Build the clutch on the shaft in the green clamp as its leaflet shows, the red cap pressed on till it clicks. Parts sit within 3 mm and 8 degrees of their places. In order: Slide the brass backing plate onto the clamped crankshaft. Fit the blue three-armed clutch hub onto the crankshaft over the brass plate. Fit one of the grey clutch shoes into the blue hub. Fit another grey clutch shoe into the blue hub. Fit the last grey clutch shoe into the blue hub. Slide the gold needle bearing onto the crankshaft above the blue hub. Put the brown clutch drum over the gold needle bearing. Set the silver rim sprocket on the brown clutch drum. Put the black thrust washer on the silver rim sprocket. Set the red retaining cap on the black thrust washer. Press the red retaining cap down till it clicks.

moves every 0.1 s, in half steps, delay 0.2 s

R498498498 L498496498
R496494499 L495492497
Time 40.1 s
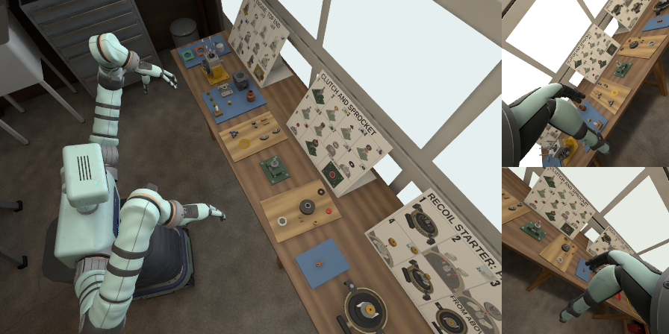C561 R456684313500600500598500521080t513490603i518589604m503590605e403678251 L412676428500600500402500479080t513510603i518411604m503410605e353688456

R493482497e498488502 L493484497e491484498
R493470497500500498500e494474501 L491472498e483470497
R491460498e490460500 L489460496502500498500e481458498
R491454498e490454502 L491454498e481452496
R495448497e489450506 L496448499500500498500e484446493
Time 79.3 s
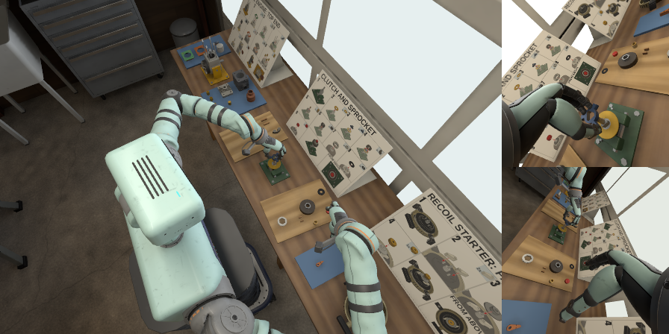C561 R547707314500600500503500600080t513490603i518589604m503590605e546686222 L509740393503600497400503507027t513485605i521445606m505445605e417694427

hold
Lt502481496i498510497
hold
L498502498
L498510498
L498518500
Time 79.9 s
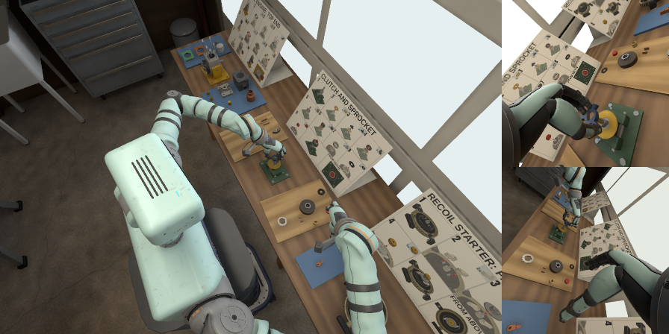C561 R547707314500600500503500600080t513490603i518589604m503590605e546686222 L509741393503600497400503507027t513485605i520445606m505445605e417695427

L498526500e498526492
L498526498
L498518498500500500500
L498510498
L500506498
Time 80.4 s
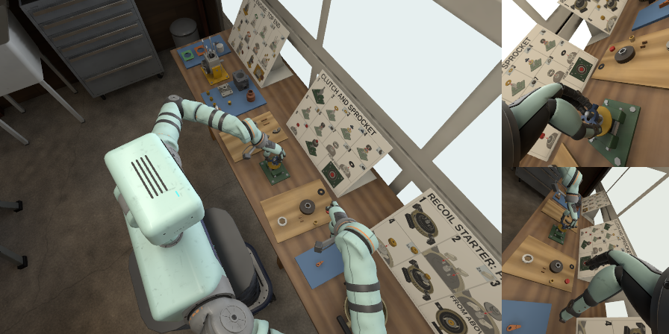C561 R547707314500600500503500600080t513490603i518589604m503590605e546686222 L509748393503600497400503507027t513485605i520445606m505445605e416699425

L500508498
L498508498
L498506498
hold
hold
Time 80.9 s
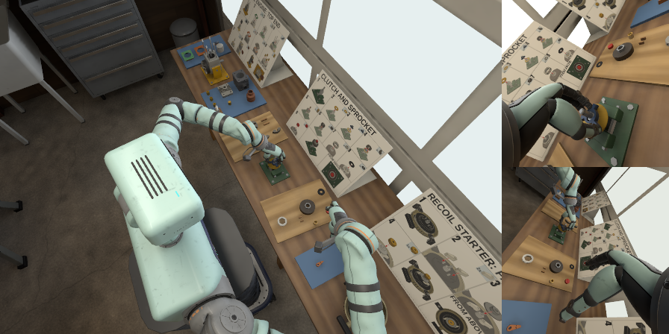C561 R547707314500600500503500600080t513490603i518589604m503590605e546686222 L509750393503600497400503507027t513485605i520445606m505445605e416701425

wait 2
Lt501490499i499505499m500504499
Lt501500500i500501500m500501500
Lt500501500i500499500m500499500
Lt500501500i500498500m500498500
Lt500501500i500498500m500498500
Lt500502500i500497500m500497500
Lt499504500i500491500m500492500
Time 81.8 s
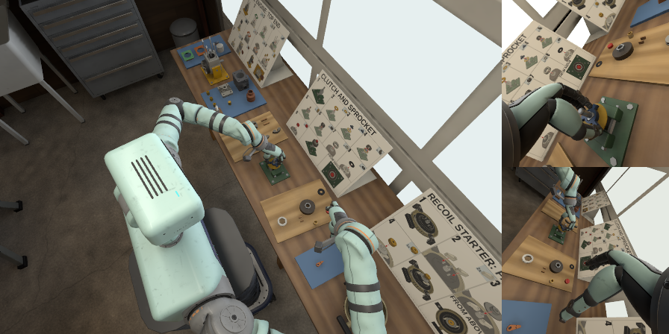C561 R547707314500600500503500600080t513490603i518589604m503590605e546686222 L509751393503600497400503507032t514488605i520442606m505442605e416701424

Lt499502500i500492500
Lt499499500
Lt500497500m501498500
L500492498i500500499
L500486498t500498500
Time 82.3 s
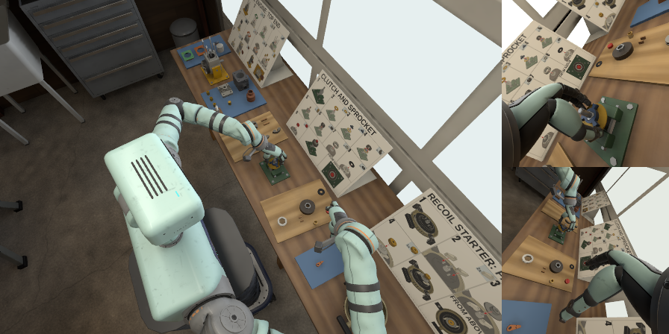C561 R547707314500600500503500600080t513490603i518589604m503590605e546686222 L509751393503600497400503507041t513489605i520434606m505435605e416701424

L498472498
L498456498
L498446498
L498442498
L500450498
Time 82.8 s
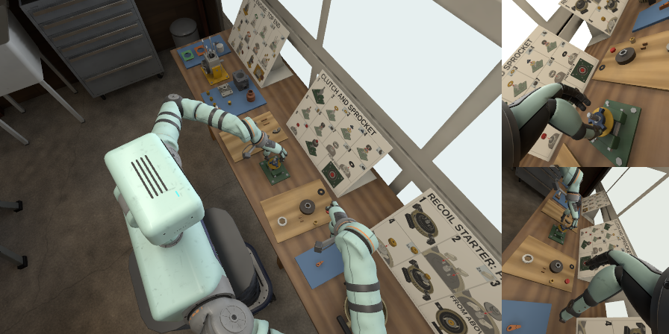C561 R547707314500600500503500600080t513490603i518589604m503590605e546686222 L509742393503600497400503507039t513487605i520435605m506435605e417696426

L500466498
L498480498
hold
hold
hold
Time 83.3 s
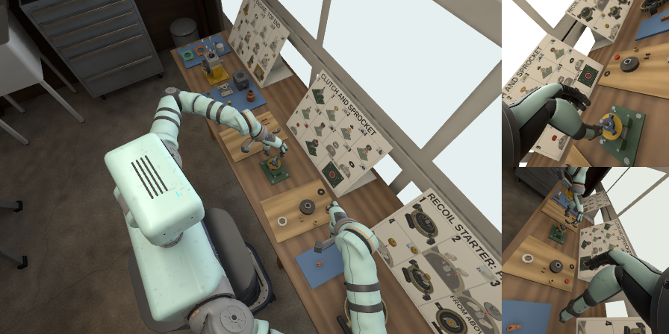C561 R547707314500600500503500600080t513490603i518589604m503590605e546686222 L509734393503600497400503507039t513487605i520435605m506435605e417691427

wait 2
Lt500502500i499497501m499504498
Lt500509501i497489502m499517489
Lt500518500i495484501m499524476
Lt500521498i495481498m500523465
Li495487497m501512469
hold
Lm500501493
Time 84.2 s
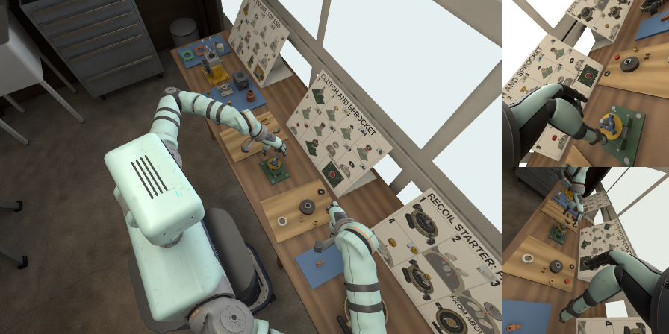C561 R547707314500600500503500600080t513490603i518589604m503590605e546686222 L509735393503600497400503507054t513505605i515415606m505462576e417691427

Lm500501497
Lt500501500
Lm500500499
hold
L500498500t500493501i500502501
L500498512500496500500t500489499i500508501
L502498528500490500500t500488495i500511496
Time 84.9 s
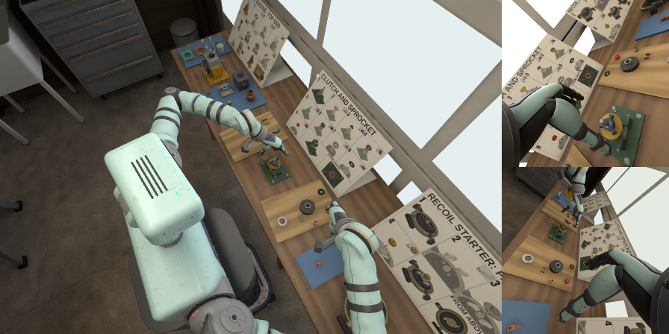C561 R547707314500600500503500600080t513490603i518589604m503590605e546686222 L509735393503600497400503507060t513511603i513411604m505464562e417691427

L503498556500480502500t500488488i500512491
L506500580500472502500t500490488i500511487
L507502596502466502500t500495498i500503499
L507502605502464502500t500491499i501510498m500500498
L507506607502464502500t500498497i500502496m501500500
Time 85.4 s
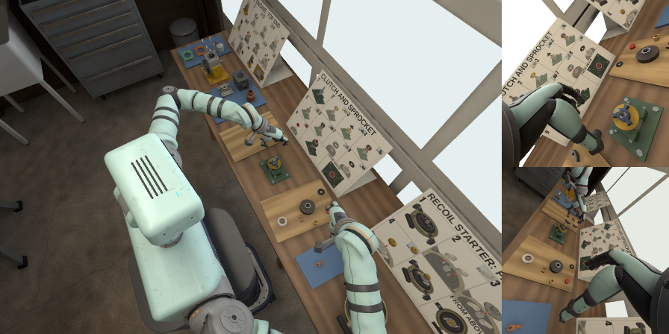C561 R547707314500600500503500600080t513490603i518589604m503590605e546686222 L511735411502600498401501486032t513492593i513429595m505464562e415688428

L507514605502464502500t500496499i500505497m500500499
L507532595502466502500t500491498i501509497m500500498
L507554582504470501500t500502498i500497499m500500501
L504572558504478501500t500497497i500504496m500500499
L502578532502486500500t500506498i499493498m500500502
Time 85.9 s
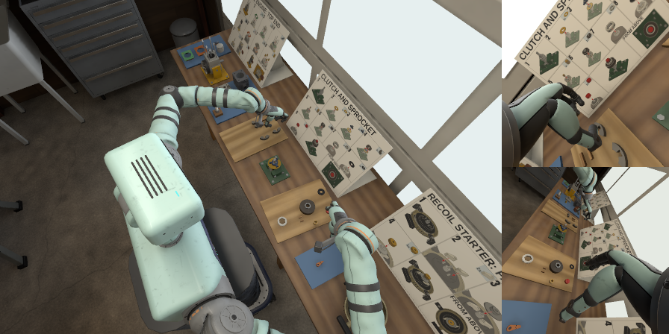C561 R547707314500600500503500600080t513490603i518589604m503590605e546686222 L513741436500600498409500458020t513484593i514438593m505463561e418692427

L501562514502494500500
L498540502t500505500
L498516498
L499502496
hold
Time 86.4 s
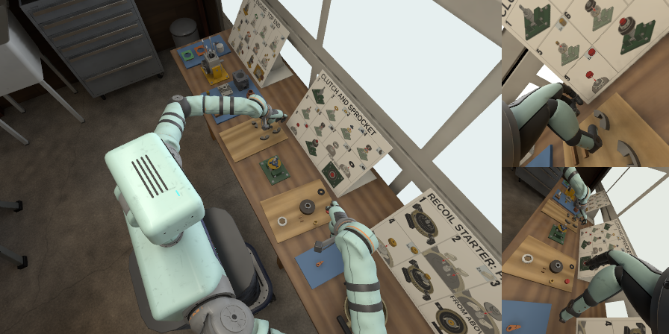C561 R547707315500600500503500600080t513490603i518589604m503590605e546686222 L513758443500600499413499450029t513489591i513431591m505463562e420700425

hold
L500504498
L500512498
L497518496
L497522496
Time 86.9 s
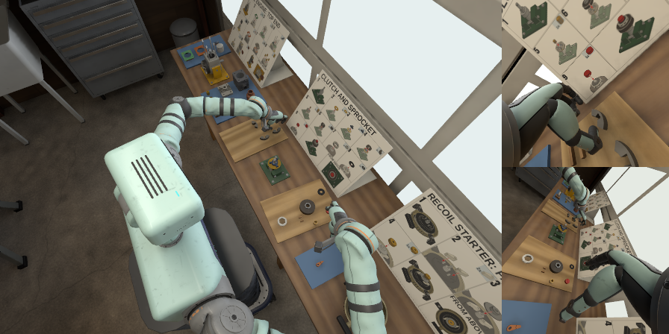C561 R547707314500600500503500600080t513490603i518589604m503590605e546686222 L514759443500600500413500450030t513490591i513431591m505463563e421701425

L500518498
L500512498
L500506498
hold
hold
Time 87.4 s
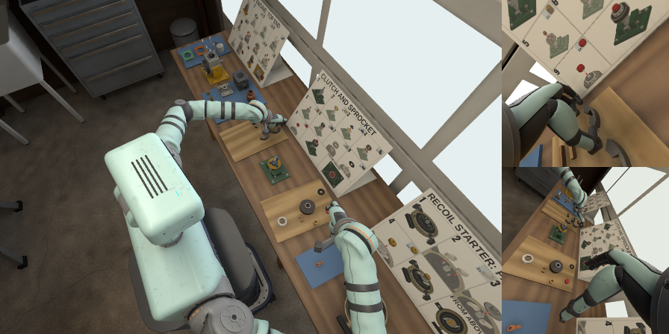C561 R547707314500600500503500600080t513490603i518589604m503590605e546686222 L514765443500600500413500450030t513490591i513431591m505463563e421704424

Lt500498500i500503501
L498496498t500495500i500505501
hold
Lt501495500i501505500
Lt500500499i500501499
Lt500498499i501504498m500500499
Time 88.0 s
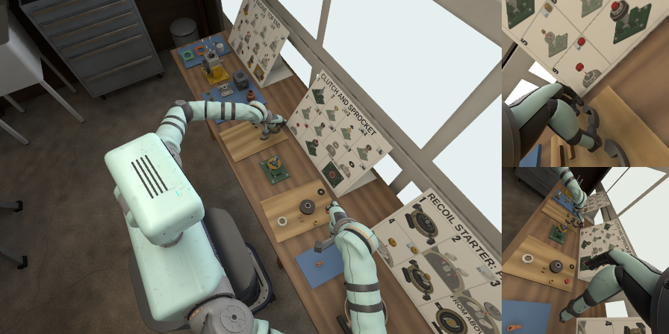C561 R547707314500600500503500600080t513490603i518589604m503590605e546686222 L514765443500600500413500450025t513487591i513435592m505463563e421704424

Lt500497499m500500497
L500494498t500495499i501505499
L500490498m500500497
L500482498t500494499i501507499m500500497
L498472498t500494499i501508498
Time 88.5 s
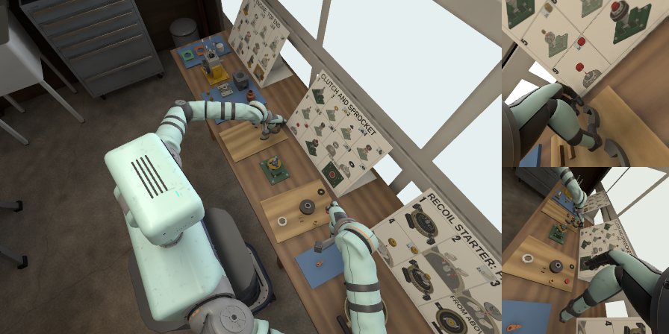C561 R547707315500600500503500600080t513490603i518589604m503590605e546686222 L514764443500600500413500450024t513486591i514435591m505463560e421704424

L498466498t501493499m500500497
L498468498
L500478498
Lm500500498
hold
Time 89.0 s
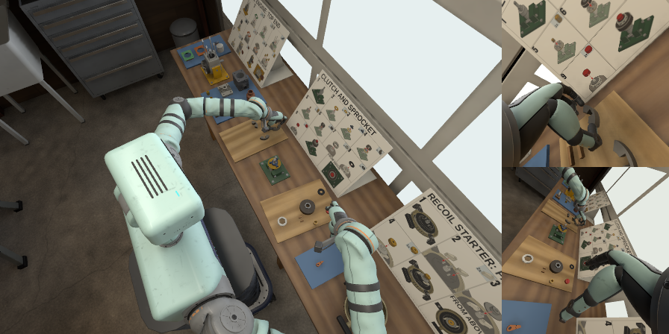C561 R547707314500600500503500600080t513490603i518589604m503590605e546686222 L514758443500600500413500450024t514486591i514436592m505463556e420700425

hold
L497486496m500499498
L497472495
L498450490
L498430480
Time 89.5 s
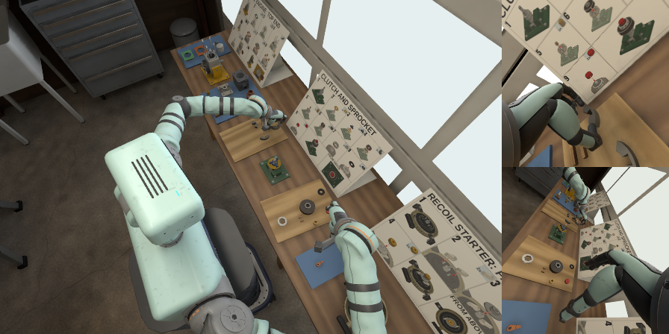C561 R547707315500600500503500600080t513490603i518589604m503590605e546686222 L513755443500600500413500450025t514487591i513436592m505463553e420699425

L498424460
L495430438498502500500
L496450419498504500500
L495470407498504498500
L495484403496504499500
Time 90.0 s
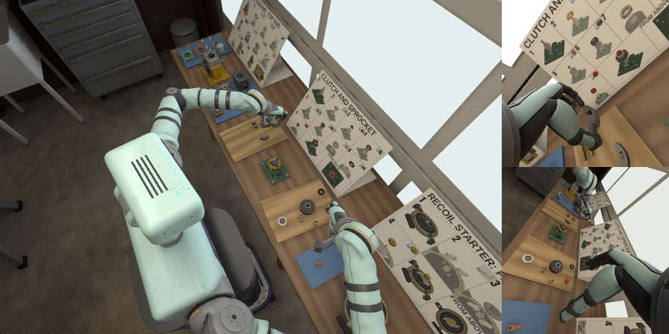C561 R547707314500600500503500600080t513490603i518589604m503590605e546686222 L513738430500600500412500452025t514487591i513436592m505462553e418691427

L494494401
L494498399498504500500
L494498399496504501500
L495500407496504499500
L496506419
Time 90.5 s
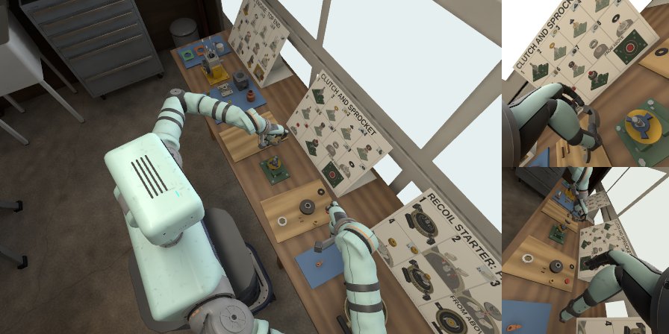C561 R547707314500600500503500600080t513490603i518589604m503590605e546686222 L511737403501600497411499454025t514487591i513436592m505462553e423694427

L497526444
L498544468
L497542486
L497528496
L496514501
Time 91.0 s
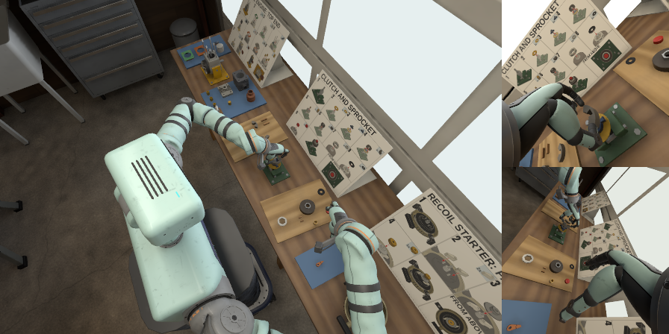C561 R547707314500600500503500600080t513490603i518589604m503590605e546686222 L511745390501600496411499455025t514487591i513436592m505462553e428703424

L498502498
hold
hold
L500500500500502500500
L498504500500502498500
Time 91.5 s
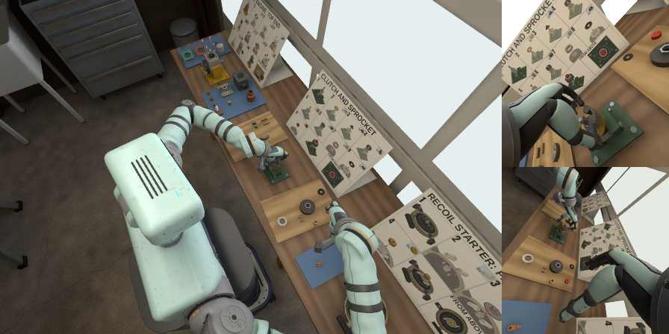C561 R547707314500600500503500600080t513490603i518589604m503590605e546686222 L511747390501600496411499455025t514487591i513436592m505462553e427704424

L498504500
L498504498t499492498
hold
L498500498t500494499i501506499
Lt500498500i500502500
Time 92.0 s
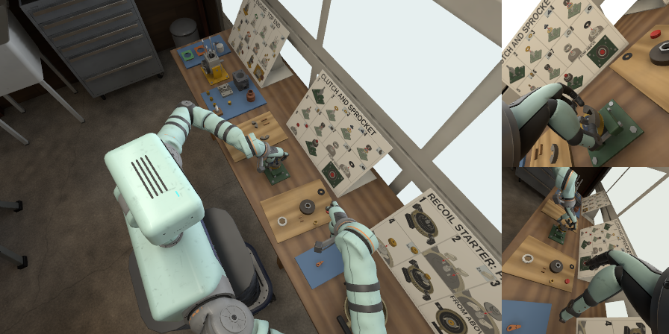C561 R547707314500600500503500600080t513490603i518589604m503590605e546686222 L511749390502600496410500456025t513486591i513436592m505462553e426705423

Lt501501500i500499500
Lt500502500
Lt500503500i500497500
Lt500503500i500496500m500501504
Lt499502500i499497500m500501506
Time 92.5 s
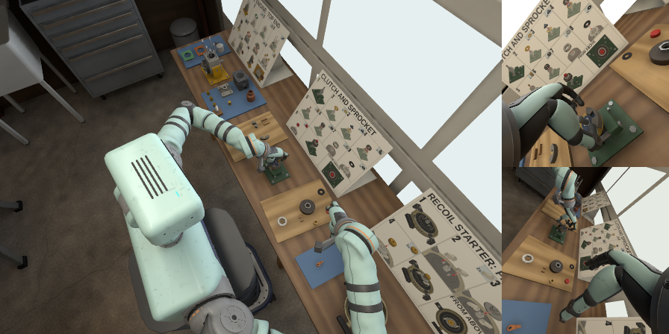C561 R547707314500600500503500600080t513490603i518589604m503590605e546686222 L511749390502600496410500456027t513488591i513435592m505462553e426705423

Lt500501500m500501507
Lm500500505
L500490498m500500504
L504484499
L518486500502500502500
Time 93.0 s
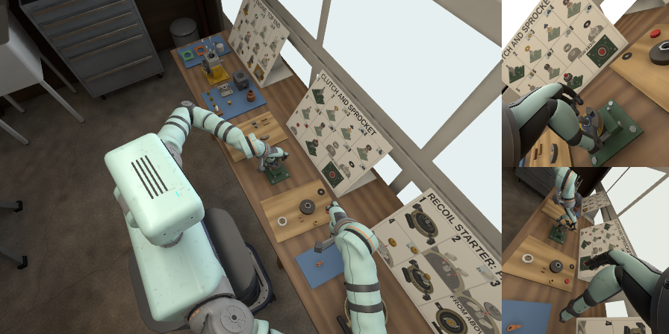C561 R547707314500600500503500600080t513490603i518589604m503590605e546686222 L511748390502600496410500456029t513490591i513432592m505464561e426705423

L531492500505500503500
L531496502507500503500
L525498501
L512498498502500500500
L502496498502500500500
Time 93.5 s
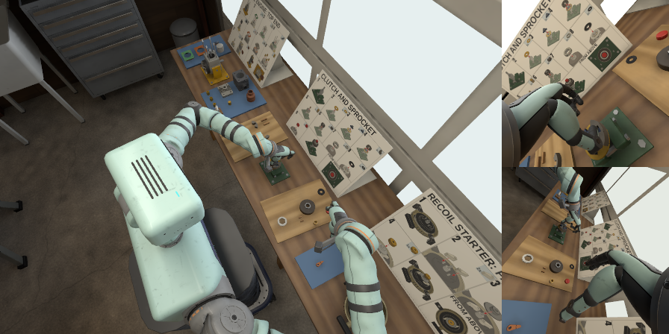C561 R547707314500600500503500600080t513490603i518589604m503590605e546686222 L518747391500600499410500456029t513490591i513432592m505464562e434705422

hold
hold
L498498500
hold
L498502500
L498508498
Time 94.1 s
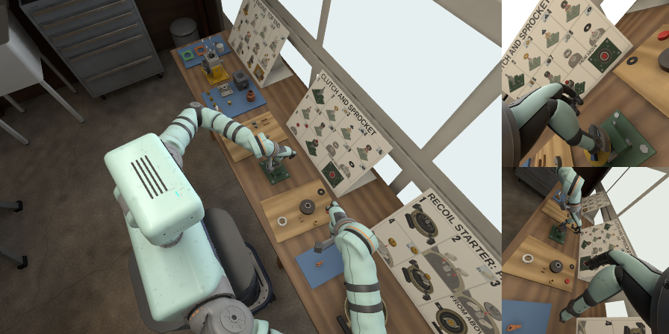C561 R547707314500600500503500600080t513490603i518589604m503590605e546686222 L518747391500600500410500456029t513490591i513432592m505464562e434706422

L498512498
L498514498
L498510498
hold
hold
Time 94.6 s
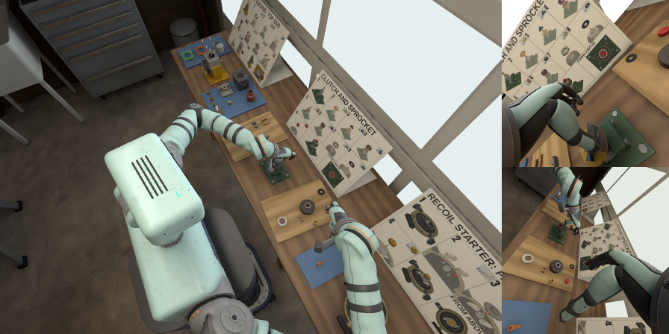C561 R547707314500600500503500600080t513490603i518589604m503590605e546686222 L518750391500600500410500456029t513490591i513432592m505464562e434708421

Lt499500500
hold
hold
hold
L498498500t499501500
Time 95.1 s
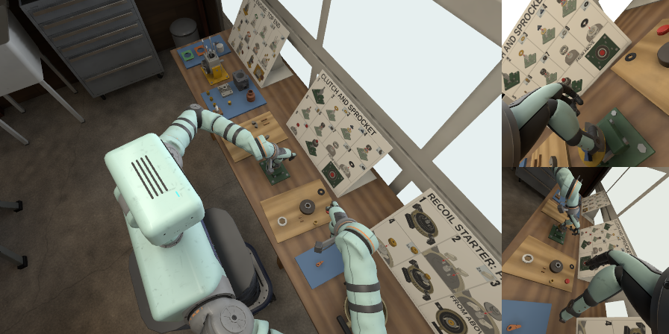C561 R547707314500600500503500600080t513490603i518589604m503590605e546686222 L518751391500600500410500456029t512490591i513432592m505464562e434708421

Lt500501499
Lt499501500
Lt500500499
hold
Lt501500500
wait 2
L498492498
L498486498
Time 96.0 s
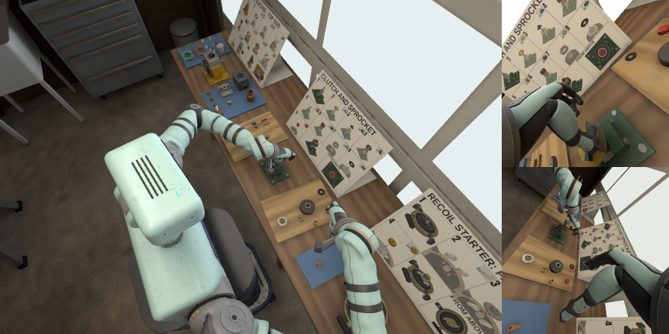C561 R547707314500600500503500600080t513490603i518589604m503590605e546686222 L518751391500600500410500456030t513490591i513432592m505464562e434708421

L500476500
L498466500
L495448505
L491436514500502500500
L481452539500506500500
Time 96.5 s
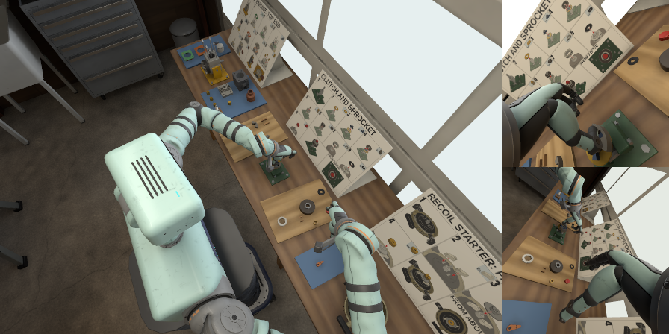C561 R547707314500600500503500600080t513490603i518589604m503590605e546686222 L518742392500600500410500456030t513490591i513432592m505464562e434703423

L469476568500510500500
L459490588500512500500
L454496595500512500500
L455502597500512500500
L458510594500512500500
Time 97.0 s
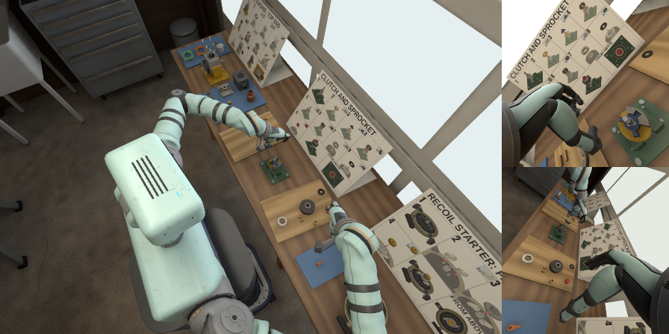C561 R547707314500600500503500600080t513490603i518589604m503590605e546686222 L510737410500600500407500464030t513490591i513432592m505464562e417691427

L462532585500512500500
L466552574500510500500
L474570554502508500500
L484576530
L492560512
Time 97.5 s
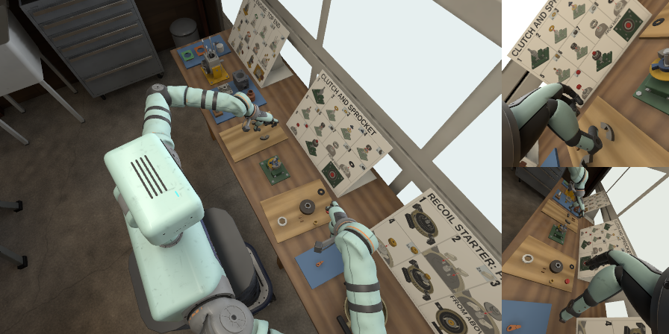C561 R547707314500600500503500600080t513490603i518589604m503590605e546686222 L500748432500600499403500474030t513490591i513432592m505464562e406687426

L498536502
L499514496
hold
hold
hold
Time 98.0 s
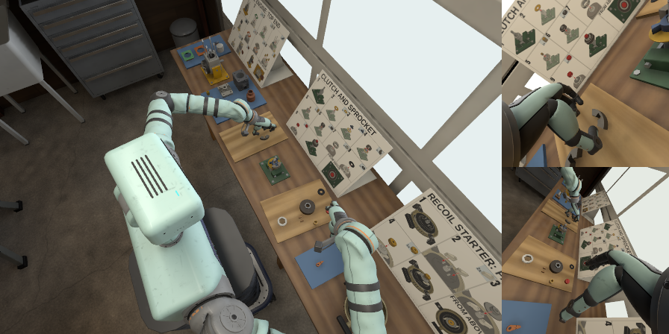C561 R547707315500600500503500600080t513490603i518589604m503590605e546686222 L500758434500600500403500474030t513490591i513432592m505464562e406693425

L500504498500502500500
L500512498
L500518498
L498522498
L498518498
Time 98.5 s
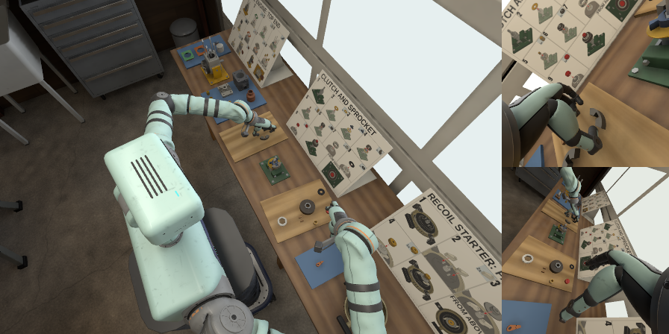C561 R547707315500600500503500600080t513490603i518589604m503590605e546686222 L500761434500600500403500475030t513490591i513432592m505464562e407695425

L500512498
L500506498
hold
hold
Lt500498500i500503500
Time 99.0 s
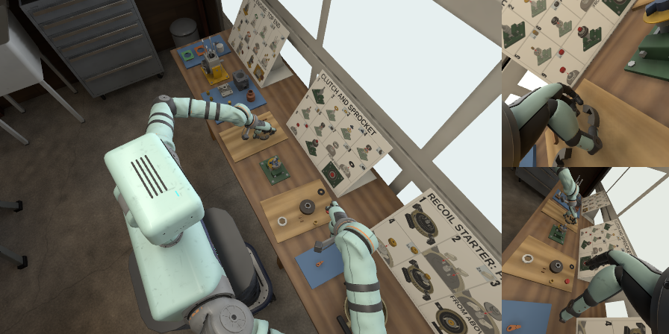C561 R547707315500600500503500600080t513490603i518589604m503590605e546686222 L500765434500600500403500475030t513490591i513432592m505464562e407697424

Lt501495500i501505500
Li501505500
Lt501495500i501505500
Lt500499500i500502499
Lt500497499i500504498m500500499
Lm500500497
L500494498t500495499i501505499
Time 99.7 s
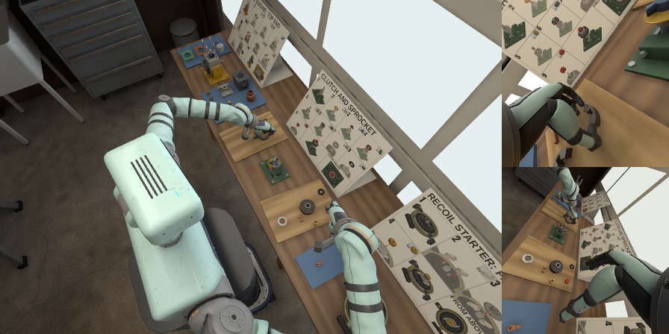C561 R547707314500600500503500600080t513490603i518589604m503590605e546686222 L500765434500600500403500475024t513487591i513436591m505464562e407697424

L500490498i501506499m500500497
L498482498t500494499m500500497
L497474496t501495499i501505499
L499468496t501495499i501505499m500500497
L500468498t500502501i500501501m500500505
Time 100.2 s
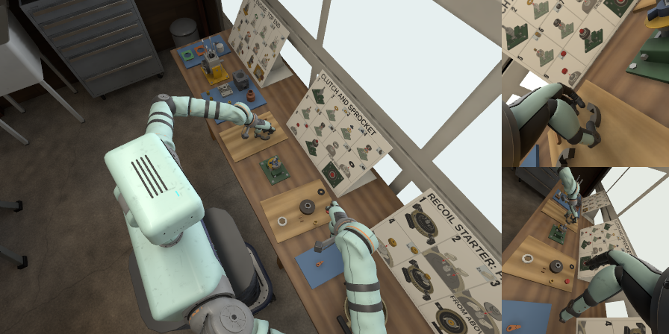C561 R547707315500600500503500600080t513490603i518589604m503590605e546686222 L500762434500600500403500475016t513481590i514442590m505463557e407695425

L498480498t500499501i500503502
L498492498t500498501i500503502
Li500504500
Lt501496500i501505500
Lt501496500i501505500
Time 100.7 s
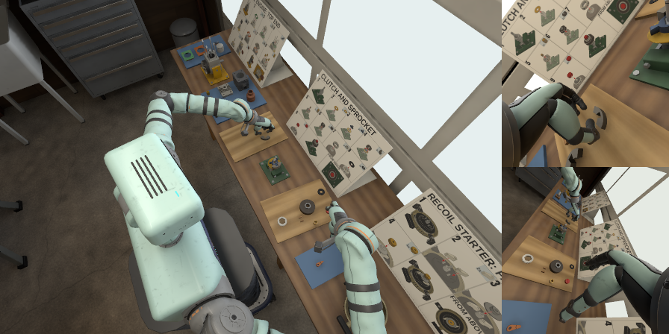C561 R547707314500600500503500600080t513490603i518589604m503590605e546686222 L500758434500600500403500475010t514478591i515447592m505464562e406693425

Lt501496500i501505500
Lt500497500i500505500
Lt500497500i500505500
Lt500497500i500505500
Lt500496500
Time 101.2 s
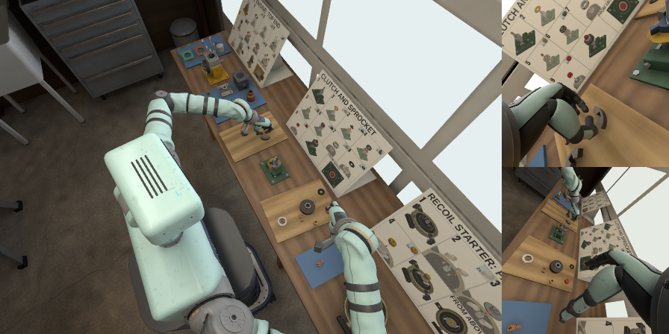C561 R547707314500600500503500600080t513490603i518589604m503590605e546686222 L500758434500600500403500475002t515473591i516454592m505464562e406693426

L500494498t500501500i499493500
L500486498t499507500i498487500
L497478496t499513500i498485500
L499478496500504500500t498516501i498483500
L502482498500508500500i498486499
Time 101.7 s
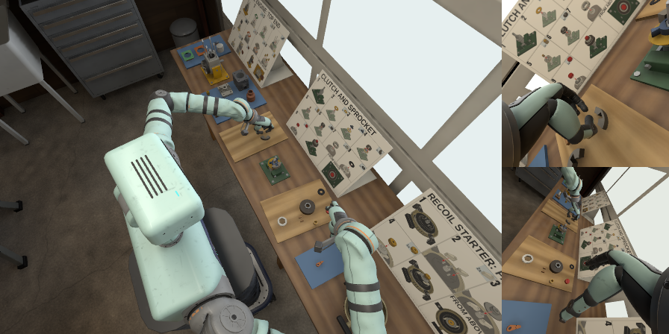C561 R547707315500600500503500600080t513490603i518589604m503590605e546686222 L499756434500600500403500475010t514477591i514445592m505463562e406691426

L502490498500516500500t498508500
L502494498500524500500
L502496498502526500500
L501498496502526500500t501501499
L501502496500520500500
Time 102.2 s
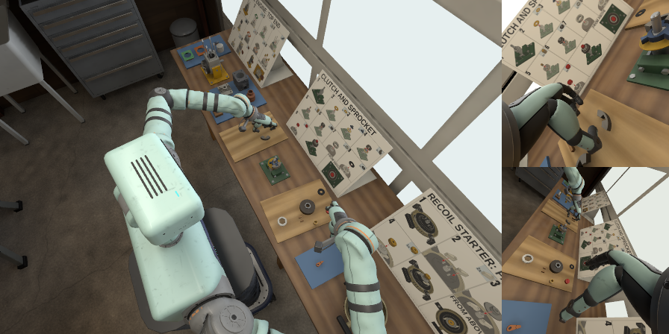C561 R547707315500600500503500600080t513490603i518589604m503590605e546686222 L500754434500600500400500492029t512490591i513431591m505463562e407689426

L500508498500510500500
L500514498500504500500
L499518496
L497512496
L498502498
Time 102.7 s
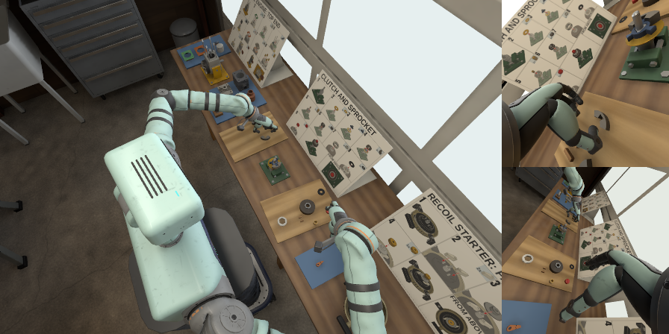C561 R547707315500600500503500600080t513490603i518589604m503590605e546686222 L501757434500600500400500502030t513490591i513431591m505463562e408692426

hold
hold
L500496498
hold
L500496498
hold
L500496498
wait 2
L499502496
L499510496
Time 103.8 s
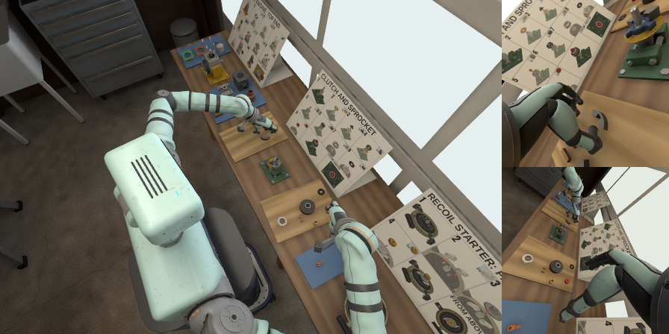C561 R547707315500600500503500600080t513490603i518589604m503590605e546686222 L501758434500600500400500502030t513490591i513431591m505463562e408692426

L498518498
L498522498
L498520498
L498514498
hold
